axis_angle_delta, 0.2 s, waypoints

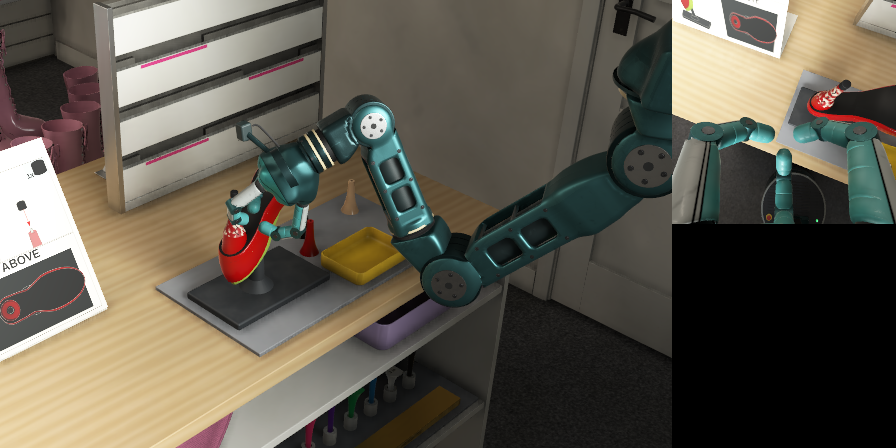R 610 132 1132, 54 3 -84, -36 -90 -26, 25, tips 0 -20 137, 18 10 137, -18 10 137. Base. Camera -67 1321 1955, 35 -78 -52, -90 -44 5

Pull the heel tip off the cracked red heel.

position: -0.1 -4.2 2.0; rotation: 0.50 -0.64 -0.59 8.6; thumb: 0.0 0.0 0.0; index: 0.0 0.0 0.0; middle: 0.0 0.0 0.0
